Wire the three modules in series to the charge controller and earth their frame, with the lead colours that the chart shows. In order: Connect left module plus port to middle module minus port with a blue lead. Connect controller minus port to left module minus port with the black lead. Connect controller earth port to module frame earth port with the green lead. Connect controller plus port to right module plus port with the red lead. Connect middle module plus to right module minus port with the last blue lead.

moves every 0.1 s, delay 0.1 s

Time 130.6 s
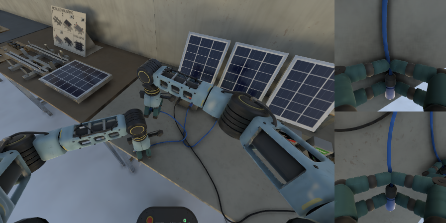C551 R487620349500600501478501402000t519496606i519505606m481513608r481488607e548566302 L475645315500600500525500403000t519507608i519492608m481488607r481513608e406583284 E500551

L501489498i500524473m500523475r500476474
L501477499t500484484
L500470499e497487506
L501471499t500484483
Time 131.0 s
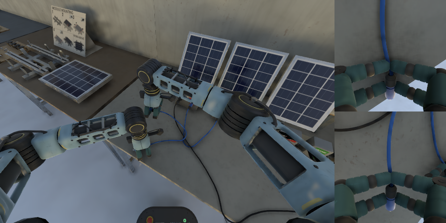C551 R487620349500600501478501402000t519496606i519505606m481513608r481488607e549566302 L476640315500600500525500403000t519506608i519492607m481488607r481512607e405582285 E500551

L500480499
hold
Lt500485486i500521476
hold
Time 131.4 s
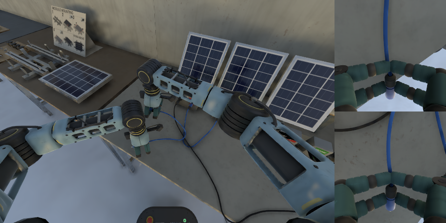C551 R487620349500600501478501402000t519496606i519505606m481513608r481488607e549566302 L475634315500600500525500403000t519505606i519495606m481488607r481512607e405579286 E500551

hold
R506495497502505501500 L501492500502506500500
R512490494505510503500 L502483501504513500500
R520484490508517506500 L502471503506524501500t500485485i500521475
R527479487510522508500 L503461504508532502500
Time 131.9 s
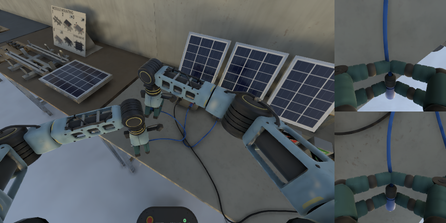C551 R488619349500600502475502403000t519496606i519505606m481513608r481488607e553566302 L475632315500600501521501402000t519505606i519495606m481488607r481512607e404578287 E500551

R533474485511528510500 L502454505510539504500
R535472483512531512500e557505491 L502451506511542506500
R535475481511532514500e555505487 L503455507511544509500
R534478481509532515500 L504460508510545511500t500485486
